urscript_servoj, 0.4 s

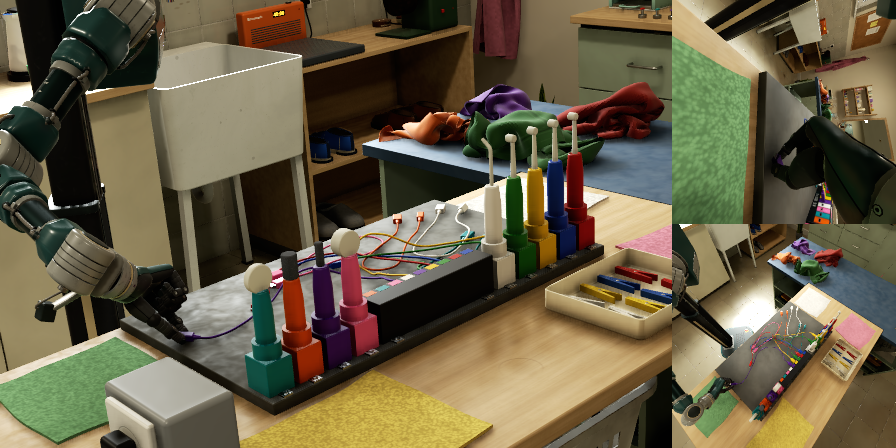R joints -47 34 61 75 104 -97 -157, 122 -547 37, 57 -2 -82, 8 100 4, 3, tips 17 33 125, 16 56 126, 6 45 62, -10 43 55, -22 42 51. Torso joints 783. Base. Camera 282 -2012 710, 6 94 -34, 99 -9 -8
servoj([-0.8208, 0.5883, 1.0585, 1.3150, 1.8206, -1.6953, -2.7328])
rq_move(248)
set_thumb([0.017, 0.033, 0.125])
set_index([0.016, 0.056, 0.126])
set_middle([0.006, 0.045, 0.062])
set_ring([-0.010, 0.043, 0.055])
set_little([-0.022, 0.042, 0.051])
set_torso([0.783])
set_base([0.000, 0.000, 0.0000])

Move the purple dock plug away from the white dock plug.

servoj([-0.8153, 0.5867, 1.0511, 1.3112, 1.8153, -1.6899, -2.7374])
rq_move(255)
set_thumb([0.017, 0.044, 0.122])
set_index([0.018, 0.046, 0.123])
set_middle([0.006, 0.044, 0.063])
set_ring([-0.010, 0.044, 0.055])
set_base([0.000, 0.000, -0.0002])
